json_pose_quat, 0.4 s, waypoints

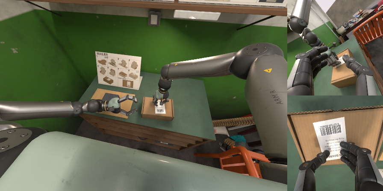R 527 -29 899, -1 1 -100, -10 100 1, 27, tips 0 -23 145, 23 21 147, 0 21 146, -23 21 146. L 389 123 1039, 26 -96 -8, -68 -12 -72, 39, tips 0 29 145, 23 -28 147, 0 -27 147, -23 -28 146. Base. Head 11 54. Camera 126 17 1531, 57 11 -81, 20 -98 0
{"right": {"position": [0.527, -0.029, 0.899], "rotation": [0.007, 0.048, -0.999, -0.003], "gripper": 0.027, "thumb": [0.000, -0.023, 0.145], "index": [0.023, 0.021, 0.147], "middle": [0.000, 0.021, 0.146], "ring": [-0.023, 0.021, 0.146]}, "left": {"position": [0.389, 0.123, 1.039], "rotation": [0.169, 0.362, -0.640, 0.657], "gripper": 0.039, "thumb": [0.000, 0.029, 0.145], "index": [0.023, -0.028, 0.147], "middle": [0.000, -0.027, 0.147], "ring": [-0.023, -0.028, 0.146]}, "base": [0.000, 0.000, 0.000], "head": [0.200, 0.949]}

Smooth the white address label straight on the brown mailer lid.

{"right": {"position": [0.501, -0.029, 0.899], "rotation": [0.007, 0.046, -0.999, -0.004], "gripper": 0.026, "thumb": [0.000, -0.022, 0.145]}, "left": {"position": [0.387, 0.131, 1.043], "rotation": [0.171, 0.359, -0.640, 0.658], "index": [0.023, -0.028, 0.146], "middle": [0.000, -0.028, 0.147]}, "base": [0.001, 0.000, 0.000]}
